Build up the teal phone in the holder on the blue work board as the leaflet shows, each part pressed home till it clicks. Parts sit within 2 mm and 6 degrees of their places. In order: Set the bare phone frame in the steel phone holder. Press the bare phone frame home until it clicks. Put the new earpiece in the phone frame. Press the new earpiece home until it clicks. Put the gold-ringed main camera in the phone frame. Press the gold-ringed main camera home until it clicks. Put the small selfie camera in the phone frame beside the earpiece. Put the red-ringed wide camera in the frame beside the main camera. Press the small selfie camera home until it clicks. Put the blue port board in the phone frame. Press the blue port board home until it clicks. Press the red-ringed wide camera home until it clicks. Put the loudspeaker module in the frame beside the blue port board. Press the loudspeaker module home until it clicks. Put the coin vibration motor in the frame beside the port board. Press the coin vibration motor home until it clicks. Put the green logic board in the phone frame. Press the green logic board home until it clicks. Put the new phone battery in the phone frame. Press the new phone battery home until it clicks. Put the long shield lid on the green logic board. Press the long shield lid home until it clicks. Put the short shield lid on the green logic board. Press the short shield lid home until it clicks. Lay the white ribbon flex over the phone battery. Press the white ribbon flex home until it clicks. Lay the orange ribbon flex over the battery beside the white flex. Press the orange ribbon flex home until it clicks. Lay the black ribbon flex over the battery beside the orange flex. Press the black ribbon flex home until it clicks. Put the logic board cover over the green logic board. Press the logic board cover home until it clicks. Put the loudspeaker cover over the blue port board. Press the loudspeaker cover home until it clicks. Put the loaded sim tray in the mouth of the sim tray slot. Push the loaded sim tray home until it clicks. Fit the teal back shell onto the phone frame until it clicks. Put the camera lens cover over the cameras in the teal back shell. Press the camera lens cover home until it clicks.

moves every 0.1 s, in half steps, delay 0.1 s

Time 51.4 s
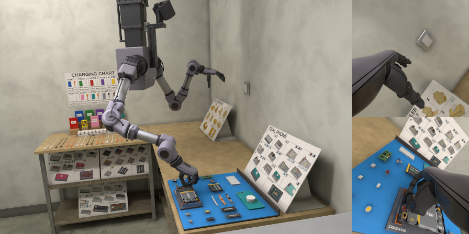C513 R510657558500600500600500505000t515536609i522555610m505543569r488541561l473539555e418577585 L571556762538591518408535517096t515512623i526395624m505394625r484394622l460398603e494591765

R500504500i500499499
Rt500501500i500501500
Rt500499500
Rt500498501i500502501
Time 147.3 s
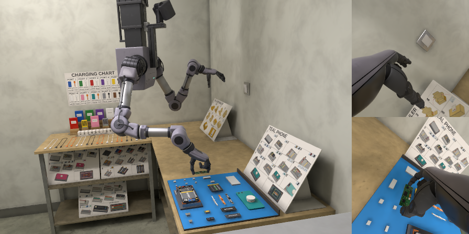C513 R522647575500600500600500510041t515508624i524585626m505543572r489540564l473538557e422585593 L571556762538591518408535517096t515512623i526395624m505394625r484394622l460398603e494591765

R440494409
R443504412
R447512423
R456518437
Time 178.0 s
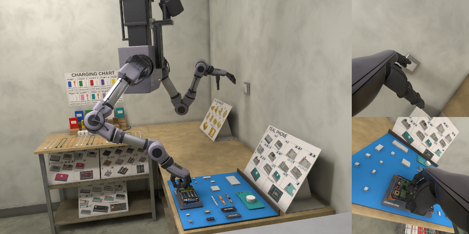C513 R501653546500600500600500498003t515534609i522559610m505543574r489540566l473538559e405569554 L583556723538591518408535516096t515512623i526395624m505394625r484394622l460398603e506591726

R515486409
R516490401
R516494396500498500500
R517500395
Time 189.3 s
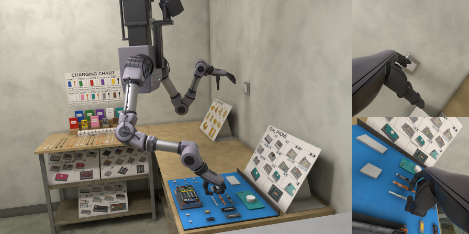C513 R537656531500600500600500501004t515533608i522560610m505544574r489540566l473538559e440588558 L583556723538591518408535516096t515512623i526395624m505394625r484394622l460398603e505591726

hold
hold
hold
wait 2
R501512503
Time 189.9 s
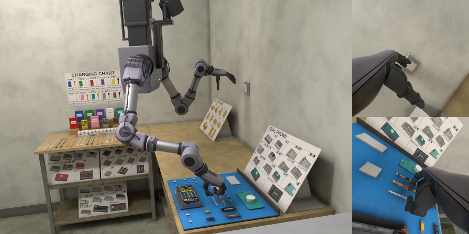C513 R537657531500600500600500501004t515533608i522560610m505544574r489540566l473538559e440588558 L583556723538591518408535516096t515512623i526395624m505394625r484394622l460398603e505591726

R500524504
R500526506
R500522504
R500516500
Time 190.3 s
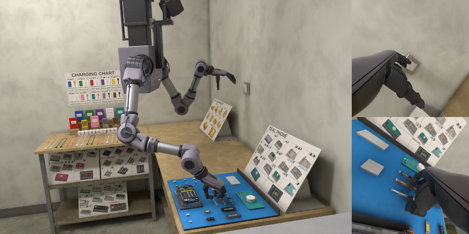C513 R537662532500600500600500501004t515533608i522560610m505544574r489540566l473538559e442590561 L583556723538591518408535516096t515512623i526395624m505394625r484394622l460398603e505591726

R500510500
hold
hold
Rt501502500i500498500
Rt500505500i499495500
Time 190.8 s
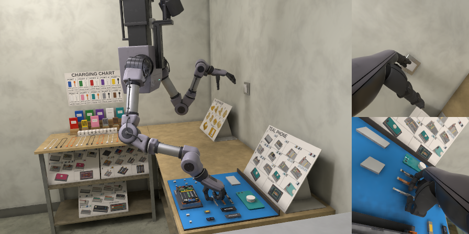C513 R537663532500600500600500501004t515533608i522560610m505544574r489540566l473538559e443590561 L583556723538591518408535516096t515512623i526395624m505394625r484394622l460398603e505591726

R500500500t500505500
Rt500504500i500495500
Rt500503500i499495500
Rt500503500i499495500
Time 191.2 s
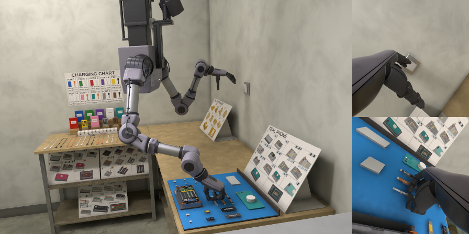C513 R537663532500600500600500501000t515538608i521553610m505544574r489540566l473538559e443590561 L583556723538591518408535516096t515512623i526395624m505394625r484394622l460398603e505591726

Rt500503500
R500492500t500500499i500499499
R497484501t501502498i500497497m500500498r500500498l500500499
R493474501m500500497r500500497l500500498
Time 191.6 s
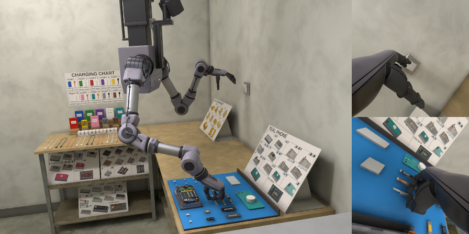C513 R537661532500600500600500501000t515538608i521552610m505544574r489540566l473538559e442590560 L583556723538591518408535516096t515512623i526395624m505394625r484394622l460398603e505591726

R486466503t501503499i500497499m500500497r500500497l500500497
R471460503m500500497r500500497
R452460506m500500497r500501498l500501498
R433466512i500497498r500501498
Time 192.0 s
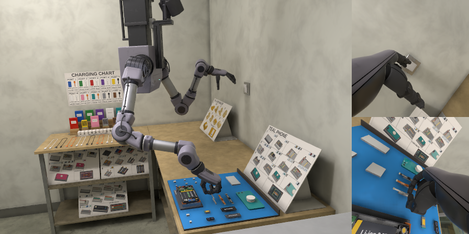C513 R531653533500600500600500501000t515539608i521551610m505544569r489540562l473538556e432585555 L583556723538591518408535516096t515512623i526395624m505394625r484394622l460398603e505591726

R420476515
R415488517
R418500516
R435510512
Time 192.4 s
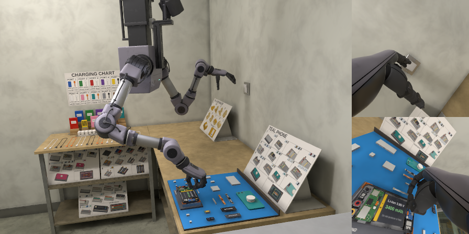C513 R514650536500600500600500501000t515538608i521551610m505544568r489541561l473539555e415573549 L583556723538591518408535516096t515512623i526395624m505394625r484394622l460398603e505591726

R451516508
R472518506
R486516503
R496510500
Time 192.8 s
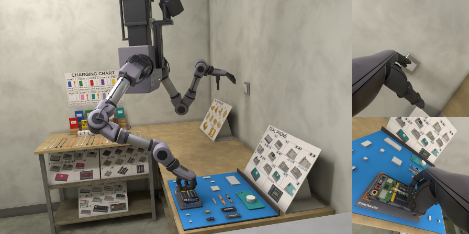C513 R507653538500600500600500501000t515538608i521551610m505544568r489541561l473539555e410570550 L583556723538591518408535516096t515512623i526395624m505394625r484394622l460398603e505591726

R498506499
hold
hold
hold
hold
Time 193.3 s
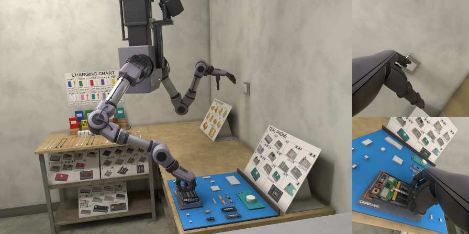C513 R506654538500600500600500501000t515538609i521551610m505544568r489541561l473539555e410571551 L583556723538591518408535516096t515512623i526395624m505394625r484394622l460398603e505591726

hold
R500506500
R500510500
R499512502
R500508500
R500506500
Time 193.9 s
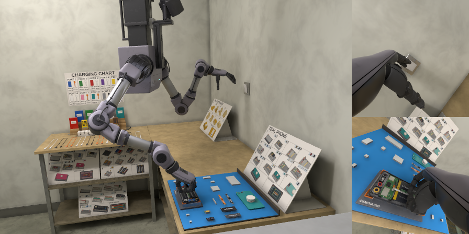C513 R506656538500600500600500501000t515538609i521551610m505544568r489541561l473539555e411573552 L583556723538591518408535516096t515512623i526395624m505394625r484394622l460398603e505591726

Rt501502499i500498499
Rt500501500i500499500
Rt500499500i500501500
hold
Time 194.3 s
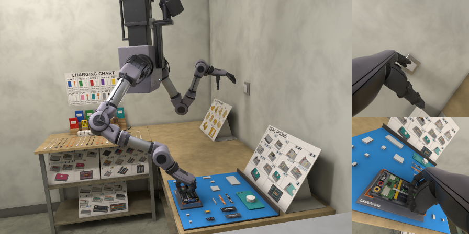C513 R506657538500600500600500501000t515538609i521551610m505544568r489541561l473539555e411573552 L583556723538591518408535516096t515512623i526395624m505394625r484394622l460398603e505591726

Rt500498500i500502500
Rt500495500i500506500m500500503r500499503l500499502
Rt500494500i501508500m500500504r500499504l500499503
Rt500496500m500500504l500499503
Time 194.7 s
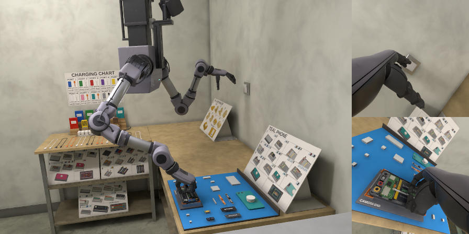C513 R506657538500600500600500501000t515535609i522556610m505543570r489540562l473538556e411573552 L583556723538591518408535516096t515512623i526395624m505394625r484394622l460398603e505591726

Rt500499500m500500503r500500502l500500502
hold
Rr500500501l500500501
R500494500r500500501
R501490498t501503500i500498500
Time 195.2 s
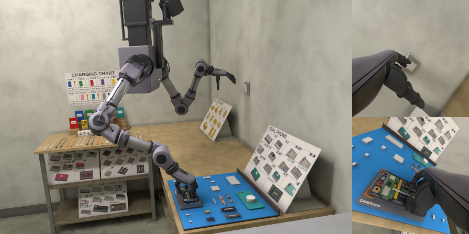C513 R506657538500600500600500501004t515533609i522560610m505543574r489540565l473538559e411573552 L583556723538591518408535516096t515512623i526395624m505394625r484394622l460398603e505591726

R499488493500504500500t500505500i499494500
R498490488500506500500
R497492490t500504500i500494500
R498496495500502500500t500503500i499494499
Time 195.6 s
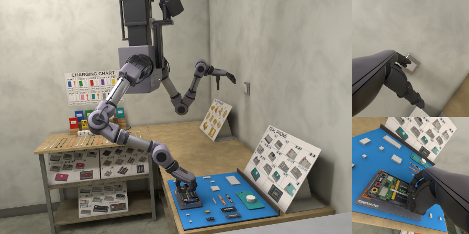C513 R506654536500600500600500498000t515537609i522555610m505543574r489540566l473537560e410570550 L583556723538591518408535516096t515512623i526395624m505394625r484394622l460398603e505591726

Rt500503500
Rt500504500
Rt500501499
Rt501502498i500497498m500500498r500500498l500500498
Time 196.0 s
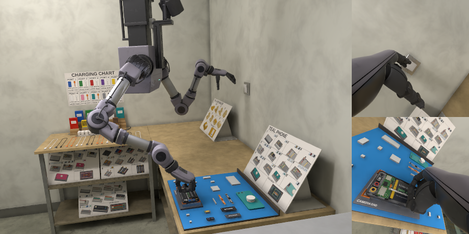C513 R506654536500600500600500498000t515540608i521550610m505544574r489540566l473537559e410570550 L583556723538591518408535516096t515512623i526395624m505394625r484394622l460398603e505591726

R500502500t501502498m500500497r500500497
R501506507m500500497l500500498
R501510513i500498499m500500498r500501498l500501498
R501512513
R500512506t500501499
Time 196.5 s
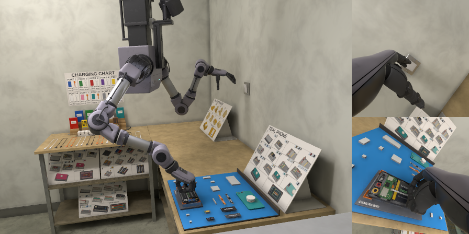C513 R506656538500600500600500498000t515540608i521550609m505544570r489541562l473538556e410572553 L583556723538591518408535516096t515512623i526395624m505394625r484394622l460398603e505591726

R497514501
R496516500
R495516502l500500501
R493520501m500500501r500500501
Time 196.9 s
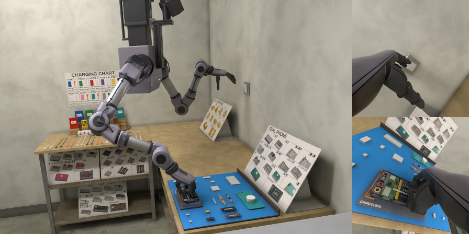C513 R506658538501600500600499498000t515539607i521549608m505544570r489541562l473538556e410574554 L583556723538591518408535516096t515512623i526395624m505394625r484394622l460398603e505591726

R493518501
Ri500499501
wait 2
R492508503
R493498501
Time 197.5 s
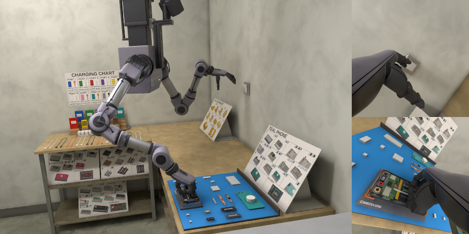C513 R506658538501600500600499498000t515539606i521550608m505544571r489541563l473538557e410574554 L583556723538591518408535516096t515512623i526395624m505394625r484394622l460398603e505591726

R502486501t500499502i500502502m500500501r500499501
R513476499t501496501i501507501m500500502r500499502l500499502
R535472495t501493500i501510500m500500503r500499503
R552474493t500494500r500500502
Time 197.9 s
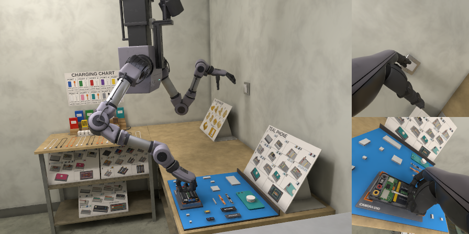C513 R509654538500600500600500498000t516536608i522556609m505543573r489540565l473538559e412573552 L583556723538591518408535516096t515512623i526395624m505394625r484394622l460398603e506591726

R568482491500498500500l500500501
R580488489
R591492487500496500500
R594500486
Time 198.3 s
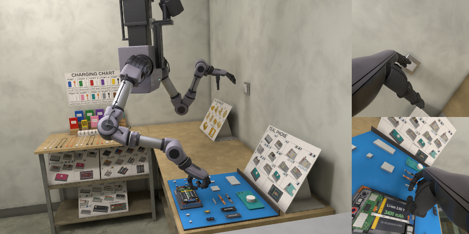C513 R525651535500600500600500500005t515532608i522560609m505543574r489540566l473538559e425581554 L583556723538591518408535516096t515512623i526395624m505394625r484394622l460398603e506591726

R591506487
R582514490500498500500
R561518492
R543520494498498499500
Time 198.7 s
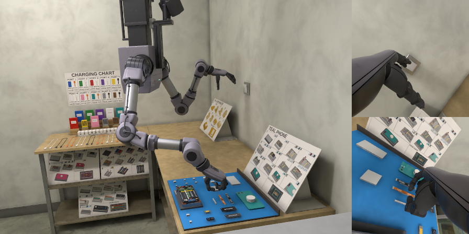C513 R543653533500600501600500501005t515532608i522560609m505544574r489540566l473538559e444589559 L583556723538591518408535516096t515512623i526395624m505394625r484394622l460398603e506591726

R525520497
R512516498
R503510499
R501504498
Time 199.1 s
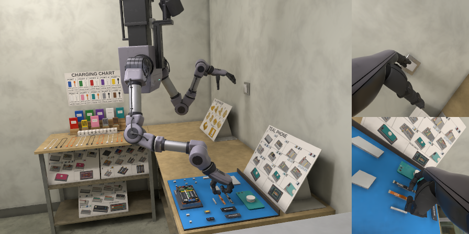C513 R546657532500600500600500502005t515532608i522560609m505544574r489540566l473538559e449591561 L583556723538591518408535516096t515512623i526395624m505394625r484394622l460398603e505591726

R500502500
hold
hold
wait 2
R499512502
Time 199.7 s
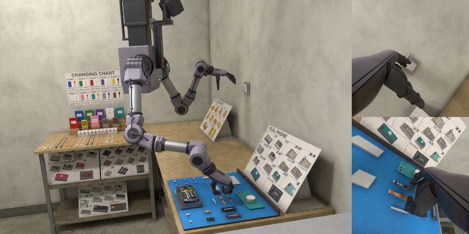C513 R546657532500600500600500502005t515532608i522560609m505544574r489540566l473538559e449591562 L583556723538591518408535516096t515512623i526395624m505394625r484394622l460398603e505591726

R500524506
R500528506
R499524502
R500516500
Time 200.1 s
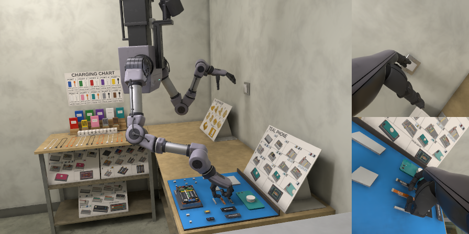C513 R546662533500600500600500502005t515532608i522560609m505544574r489540566l473538559e451592564 L583556723538591518408535516096t515512623i526395624m505394625r484394622l460398603e505591726

R500510500
hold
hold
Rt500502500i500499500
Rt500506500i499495500
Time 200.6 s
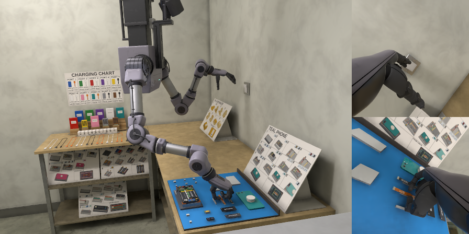C513 R546663533500600500600500502005t515532608i522560609m505544574r489540566l473538559e452592564 L583556723538591518408535516096t515512623i526395624m505394625r484394622l460398603e505591726

hold
Ri499495500
Rt500503500i499495500
Ri499495500
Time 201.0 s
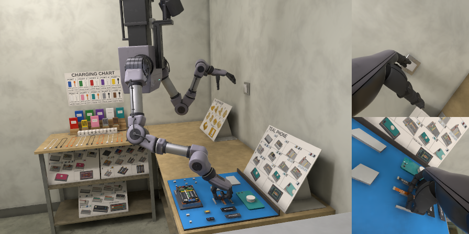C513 R546663533500600500600500502000t515537608i522554610m505544574r489540566l473538559e452592564 L583556723538591518408535516096t515512623i526395624m505394625r484394622l460398603e505591726

Rt501500499i500499499m500500499r500500499
Rt501501498i500499498m500500497r500500497l500500498
Rt501504498i500497498
R499492502m500500497r500500497l500500497
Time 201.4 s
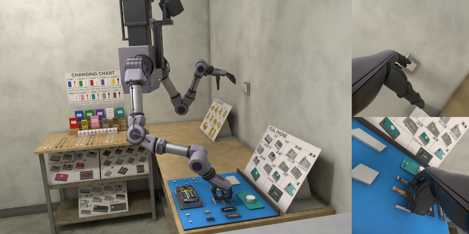C513 R546663533500600500600500502000t515537608i521554610m505544572r489540564l473538558e451592564 L583556723538591518408535516096t515512623i526395624m505394625r484394622l460398603e505591726

R497482501m500500497r500501498
R489470500r500501498l500501498
R478464502m500500498
R460460503
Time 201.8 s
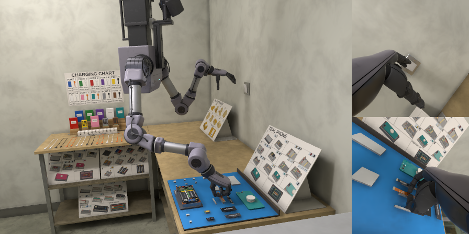C513 R544657534500600500600500502000t515537609i521554610m505544569r489541561l473538555e446591562 L583556723538591518408535516096t515512623i526395624m505394625r484394622l460398603e505591726

R443462507
R421468509
R407476510
R402488512
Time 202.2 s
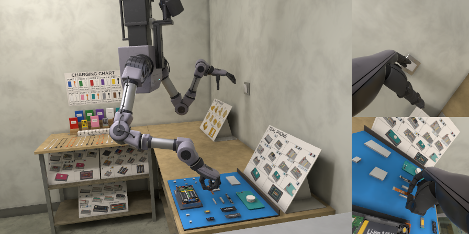C513 R528650536500600499600500502000t515537609i521554610m505544568r489541561l473539555e427583554 L583556723538591518408535516096t515512623i526395624m505394625r484394622l460398603e505591726

R407500512
R420510511
R439518508
R462520504
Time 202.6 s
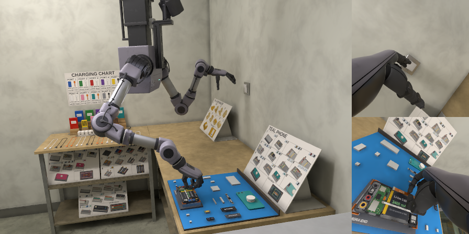C513 R511652538500600500600500502000t515537609i521554610m505544568r489541561l473539555e413573550 L583556723538591518408535516096t515512623i526395624m505394625r484394622l460398603e505591726

R482516501
R493510501
R497506501
hold
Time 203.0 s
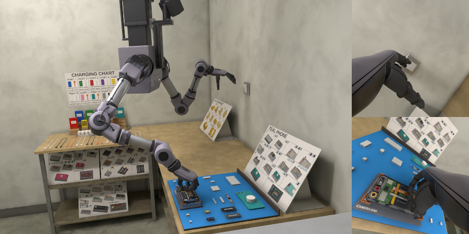C513 R508654538500600500600500502000t515537609i521554610m505544568r489541561l473539555e412573552 L583556723538591518408535516096t515512623i526395624m505394625r484394622l460398603e505591726

hold
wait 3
R500506500
R500510500
R500512500
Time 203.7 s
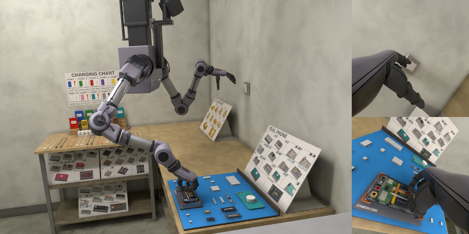C513 R508655538500600500600500502000t515537609i521554610m505544568r489541561l473539555e412574552 L583556723538591518408535516096t515512623i526395624m505394625r484394622l460398603e505591726

R498508499
R498506499
Rt500502499
R500502500t500501500i500499500
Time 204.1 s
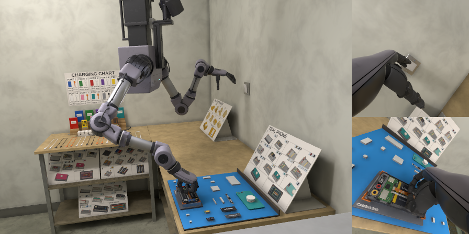C513 R508657538500600500600500502000t515537609i521554610m505544568r489541561l473539555e412574553 L583556723538591518408535516096t515512623i526395624m505394625r484394622l460398603e505591726

Rt500499500i500501500
hold
Rt500498500i500501500
Rt500498500i500502500
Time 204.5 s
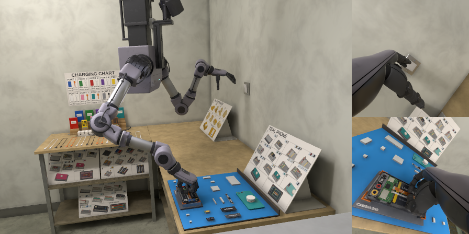C513 R508657538500600500600500502000t515536609i522555610m505544568r489541561l473539555e412574553 L583556723538591518408535516096t515512623i526395624m505394625r484394622l460398603e505591726

Rt500496500i500504500
Rt500495500i500506500m500500502r500500501l500500501
Rm500500504r500499503l500499503
Ri500502499m500500504r500499504
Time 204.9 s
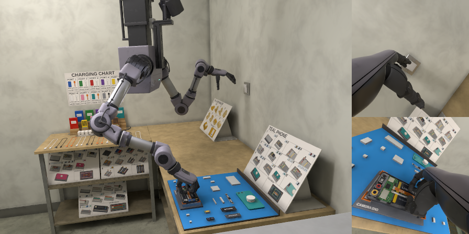C513 R508657538500600500600500502005t515532608i522561610m505543570r489541562l473538557e412574553 L583556723538591518408535516096t515512623i526395624m505394625r484394622l460398603e505591726

Rm500500503l500499502
R500494500m500500502r500500502l500500501
R500488500t500504500i500498500m500500502l500500501
R500488494500504500500t500506500i499495500l500500501
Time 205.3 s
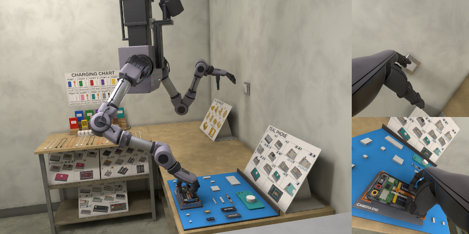C513 R508656538500600500600500502005t515532609i522560609m505543574r489540566l473538559e412574552 L583556723538591518408535516096t515512623i526395624m505394625r484394622l460398603e505591726

R498490488500506500500
R497494490500506500500t500503500i499495500
R500496494t500503500i499495500
Rt500503500i499495500
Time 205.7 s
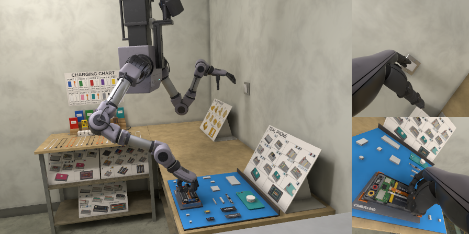C513 R508654536500600500600500498000t515537609i521554610m505543574r489540566l473537559e412572551 L583556723538591518408535516096t515512623i526395624m505394625r484394622l460398603e505591726

Rt500504500
Rt500504500i500498500
Rt500500499
R499502502t501502498i500496498m500500498r500500499l500500499
R499506508m500500497r500500497l500500498
